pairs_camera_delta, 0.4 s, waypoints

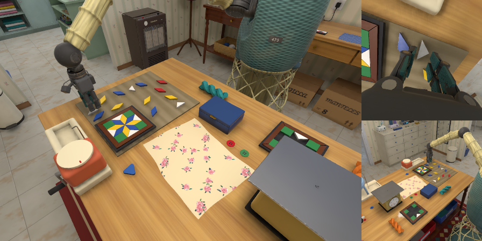R -406 -76 815, 1 70 71, -72 -49 50, 36. Base. Camera 577, -1 -70 -71

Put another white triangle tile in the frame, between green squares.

position x=-4 y=+3 z=+4 rotation rx=-0.1 ry=-0.3 rz=+0.3 | base forward=+1 left=+0 turn_left=+0.0
